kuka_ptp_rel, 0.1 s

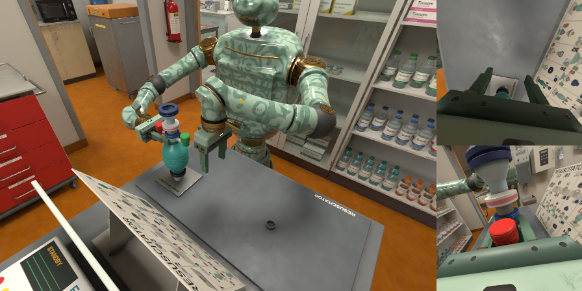R joints 70 29 -66 75 -43 60 -103, 561 5 207, -4 100 1, 100 4 -5, 38. L joints 92 31 -70 86 133 -135 14, 550 174 193, 0 0 -100, 100 1 0, 69. Torso joints 289. Base. Camera 925 489 625, -62 -49 -61, -63 77 2

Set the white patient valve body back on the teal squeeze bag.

R: PTP_REL {A1 -0.01, A2 0.03, A3 -0.03, A4 0.04, A5 0.12, A6 -0.04, A7 0.43}
R: GRIP(0.1)
L: PTP_REL {A1 0.01, A2 0.02, A3 -0.01, A4 0.05, A5 0.02, A6 0.00, A7 0.03}
